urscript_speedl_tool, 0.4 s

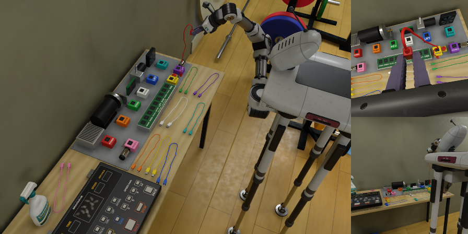R 142 1026 1483, -65 71 27, 39 0 92, 13. Base. Camera 2415, 3 75 66, 100 -4 0

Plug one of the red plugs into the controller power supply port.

speedl(in_tool([0.005, 0.005, -0.002, 0.00, 0.00, 0.00]), a=5)
rq_move(255)
set_base([0.000, 0.000, 0.000])
